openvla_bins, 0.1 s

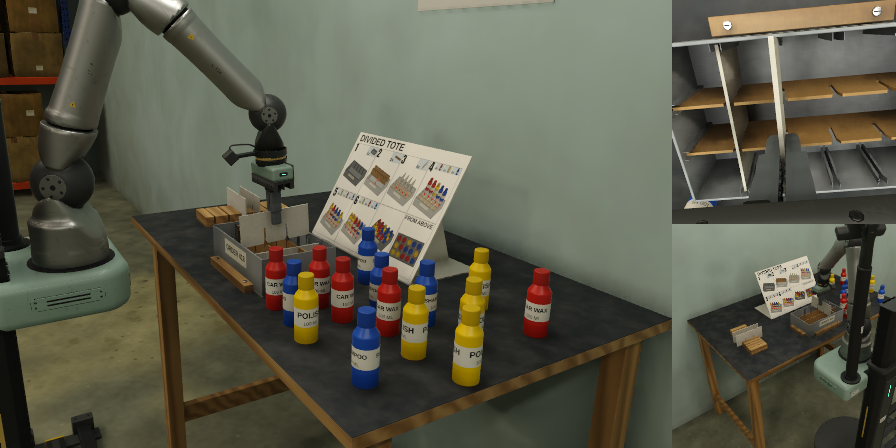R -131 -13 1285, 4 95 31, -52 -25 82, 2. Base. Camera 482, 1 -96 -28

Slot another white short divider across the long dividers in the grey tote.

128 132 130 126 127 130 0 128 128 128
